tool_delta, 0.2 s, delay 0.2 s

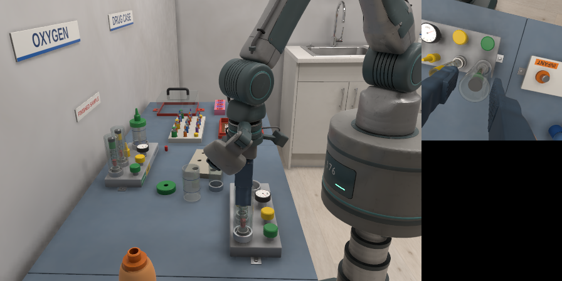R 61 396 611, 0 100 1, -13 1 -99, 52. Base. Camera 549, -1 40 92, 100 2 0

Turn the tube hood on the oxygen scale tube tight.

R519489500499500389500 B500500500
